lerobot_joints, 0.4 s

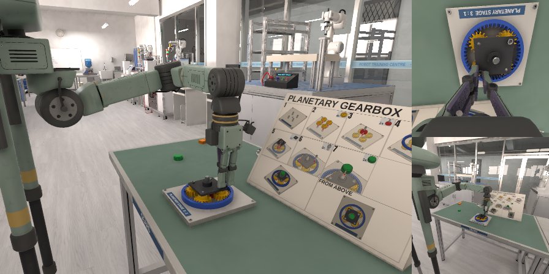R joints -10 102 88 106 78 89 -92, 575 -336 65, 0 0 -100, 7 100 0, 8. Torso joints 619. Base. Camera 232 -858 354, 47 84 -27, 87 -49 0
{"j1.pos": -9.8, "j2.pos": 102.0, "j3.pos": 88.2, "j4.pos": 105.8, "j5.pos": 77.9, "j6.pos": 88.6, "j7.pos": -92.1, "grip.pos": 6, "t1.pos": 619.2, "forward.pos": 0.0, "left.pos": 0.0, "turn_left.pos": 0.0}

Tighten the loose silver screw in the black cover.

{"j1.pos": -9.1, "j2.pos": 99.1, "j3.pos": 86.1, "j4.pos": 105.6, "j5.pos": 80.0, "j6.pos": 91.0, "j7.pos": -42.2, "grip.pos": 0, "t1.pos": 619.1, "forward.pos": 0.0, "left.pos": 0.0, "turn_left.pos": 0.0}
